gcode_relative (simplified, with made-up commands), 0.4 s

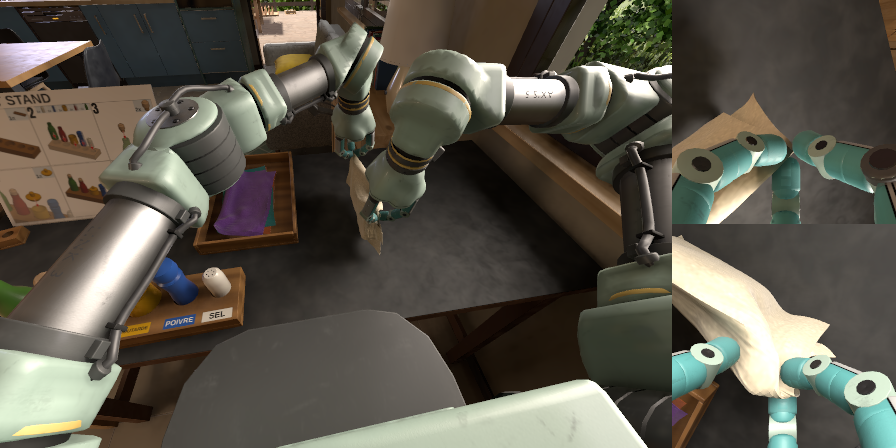R 412 -152 139, 24 7 -97, -97 2 -24, 21, tips 0 -39 147, 8 2 145, -8 3 146. L 633 -152 139, 36 -12 -93, 93 4 35, 5, tips 0 15 147, 8 -3 146, -8 -3 146. Base. Head -10 48. Camera 104 -16 478, 65 -11 -75, -17 -98 0

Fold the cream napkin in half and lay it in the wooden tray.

T1 G91 G1 X-1.1 Y7.5 Z-19.9 A0.5 B0.0 C0.0 S6.3
T2 G91 G1 X0.1 Y7.1 Z-20.1 A0.0 B0.0 C0.0 S0.0
